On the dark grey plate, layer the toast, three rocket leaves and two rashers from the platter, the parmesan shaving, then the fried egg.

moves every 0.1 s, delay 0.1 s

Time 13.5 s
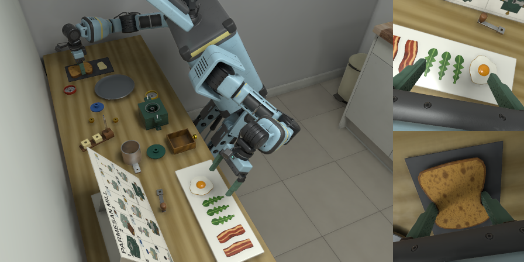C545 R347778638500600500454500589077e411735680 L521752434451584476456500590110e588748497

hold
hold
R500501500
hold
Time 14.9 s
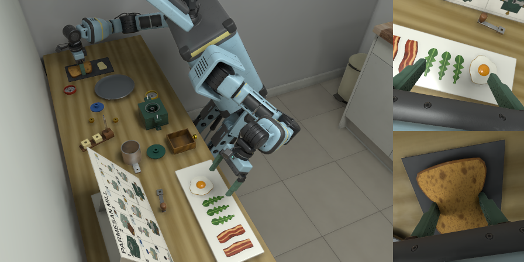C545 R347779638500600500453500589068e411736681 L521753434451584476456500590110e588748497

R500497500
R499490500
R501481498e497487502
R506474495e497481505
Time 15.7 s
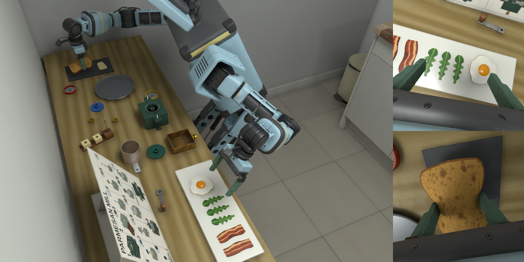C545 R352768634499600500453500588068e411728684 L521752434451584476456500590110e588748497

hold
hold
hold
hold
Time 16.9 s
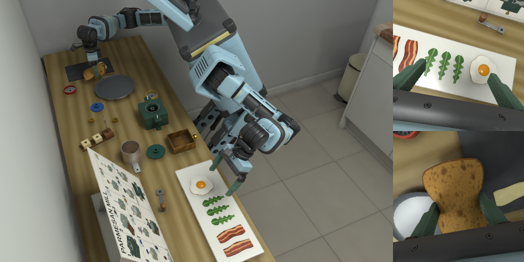C545 R377769617500600500476500597068e411730685 L521752434451584476456500590110e588748497

R543501470500513499500e496496489
R541502472500512500500e497502486
R531512479500509500500
R520521487500505499500
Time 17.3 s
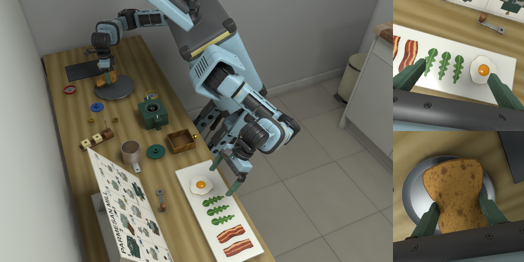C545 R394771606499600500492500600067e410731680 L521753434451584476456500590110e588748497

R509521494
R503516498500501500500
R500509500
hold
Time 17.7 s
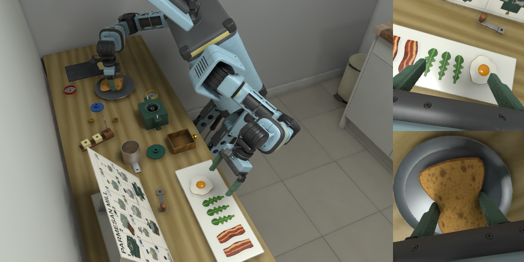C545 R396778604500600500495500600067e411735679 L521753434451584476456500590110e588748497

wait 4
R500499500
hold
hold
hold
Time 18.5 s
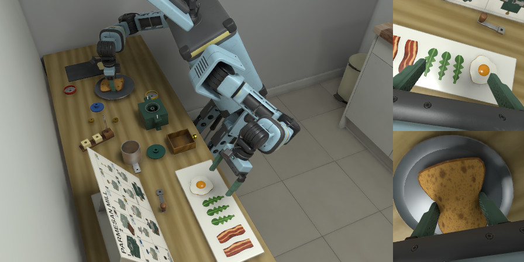C545 R396778604500600500495500600067e411735679 L521753434451584476456500590110e588748497

R500500500500500500539
hold
hold
hold
hold
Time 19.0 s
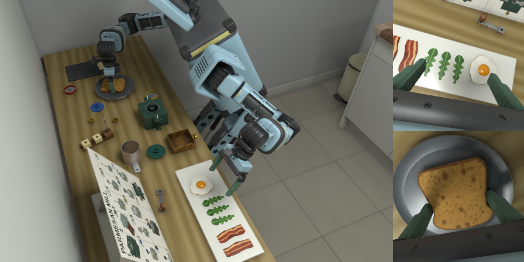C545 R396778604500600500495500600106e411735679 L521753434451584476456500590110e588748497

hold
R500496500
R499488500
R498479501
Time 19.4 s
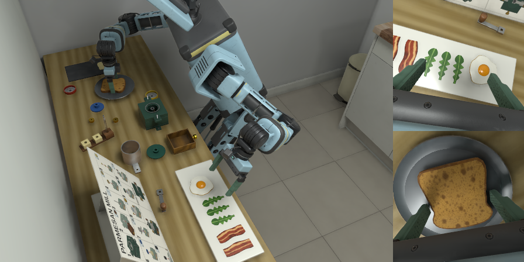C545 R396776604500600500495500600106e411734679 L521753434451584476456500590110e588748497

R497472504e496483502
R496473507e497477507
R496480509e498479508
R496488507
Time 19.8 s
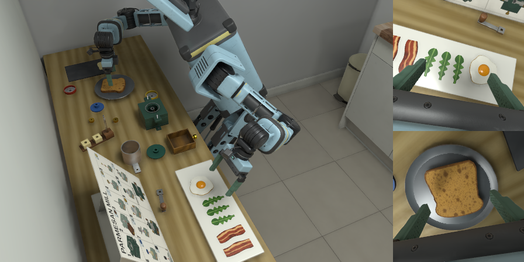C545 R394765607499600500495500600106e409726681 L521752434451584476456500590110e588748497

hold
hold
R500500500
hold
R498499504500500501460 L501504501500500500460
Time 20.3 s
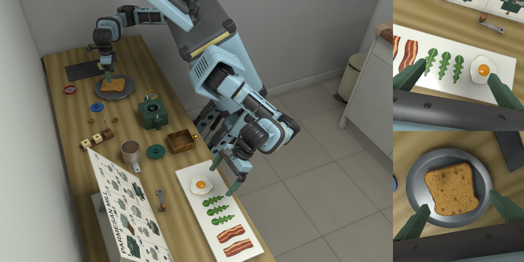C545 R394764608500600500495500600106e409725682 L521752434451584476456500590110e588748497

R494496510500501503460 L502511503500500500460
R488493519499501507460 L504519505500499500460
R482489529499501511460 L506527506500499500460
R478486537499502513500 L507528506500499500465
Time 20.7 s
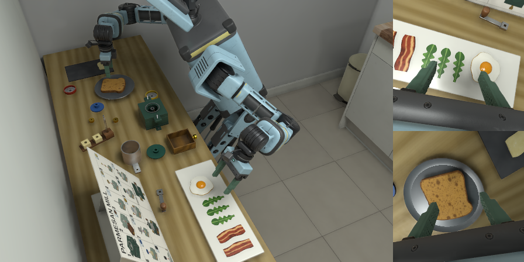C545 R389761616490599500496500600059e412723690 L522760436451584476455500590060e589752503

R476483541500503515500 L506522505
R476483544500503515500 L503513503
R477484545500503514500 L501505501
R478484545500503512500e523490535
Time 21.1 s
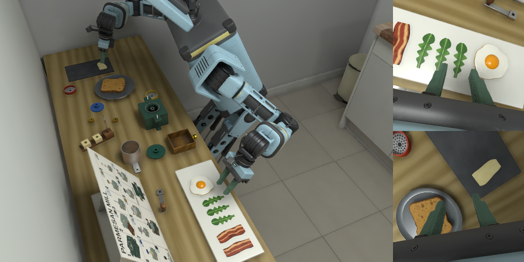C545 R379754634468595500500500600048e420720706 L524767438451584476455500589039e589755507

R478483545500502510500
R478483545500502509500
R479484545501503508500
R480484543501503507500
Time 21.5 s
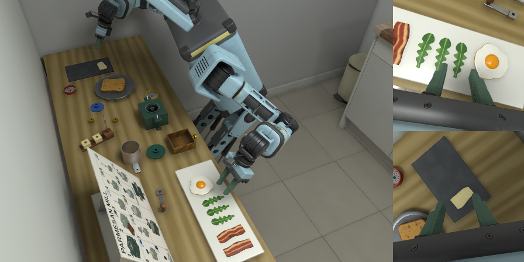C545 R370746654456590502504500600048e430717719 L524767438451584476455500589039e589755508

R481485540500503505500
R484488533500502504500
R489492523
R494495512501501502500
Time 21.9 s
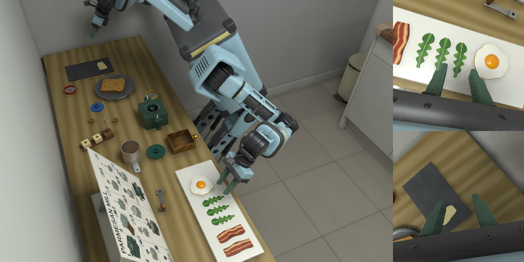C545 R363741667451587503507500600048e436716724 L524767438451584476455500589039e589755507

R497498505
hold
hold
hold
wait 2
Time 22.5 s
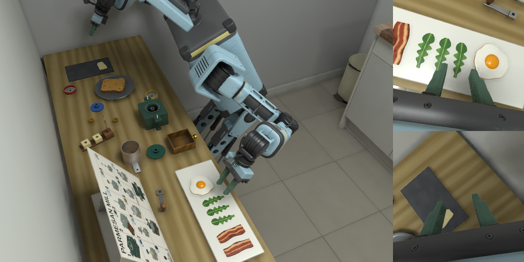C545 R362741670450586504508500600048e437715725 L524767438452584476455500589039e589755507

R501501499
hold
hold
hold
Le495507499
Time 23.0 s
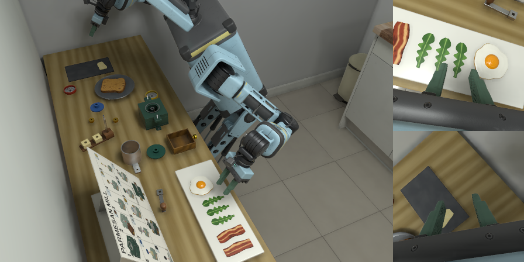C545 R363741669450586504508500600048e437715725 L524767438452584476455500589039e589755507

L501500500e487517498
Le481524497
L501501499e480524496
Le478523495
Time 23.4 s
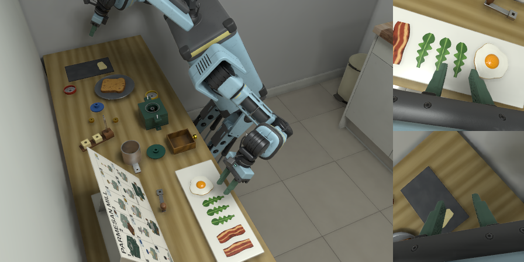C545 R363741669450586504508499600048e437715725 L524767438451584476455500590039e582764506

L501500500500499500500e476522494
L501500500e476520494
L501500500e475519494
L501500500e477515494
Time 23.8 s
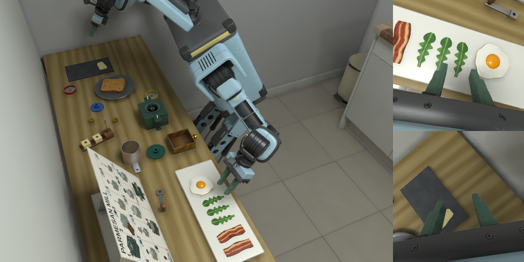C545 R363741669450586504508500600048e437715725 L524767438451584476455500589039e575771504

Le486509496
hold
hold
hold
hold
